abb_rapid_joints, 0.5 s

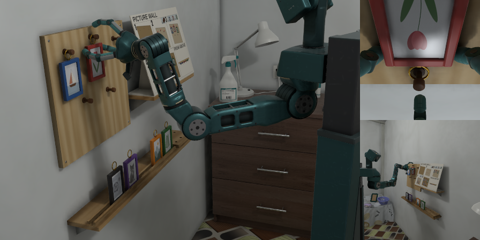R joints -61 78 86 -68 -95 -45, 534 437 1297, 89 42 17, -45 75 49, 91, tips 0 -58 153, 47 27 153, -42 24 152. Torso joints 455. Base. Camera -629 1132 1473, 71 -63 -32, -67 -74 -4
MoveAbsJ [-61.1,77.9,85.7,-68.3,-94.9,-44.8], vmax, fine, tool0;
g_MoveTo 90.8;
Set_thumb [0.0,-57.7,152.6];
Set_index [47.3,27.3,152.7];
Set_middle [-42.2,24.4,152.3];
Set_torso [454.5];
Set_base [0.0,0.0,0.0];

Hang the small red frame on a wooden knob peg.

MoveAbsJ [-61.1,77.8,85.7,-68.3,-94.9,-44.7], vmax, fine, tool0;
g_MoveTo 93.0;
Set_thumb [0.0,-58.7,152.5];
Set_index [48.8,28.3,152.8];
Set_middle [-43.3,25.2,152.4];
